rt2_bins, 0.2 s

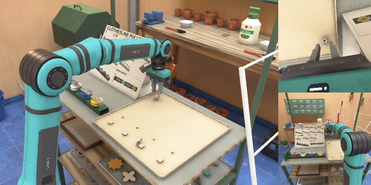R 720 128 58, 0 0 -100, -11 99 0, 30. Camera -21 -685 667, 53 69 -49, 80 -61 2

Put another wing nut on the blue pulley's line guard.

0 128 127 114 128 128 128 185
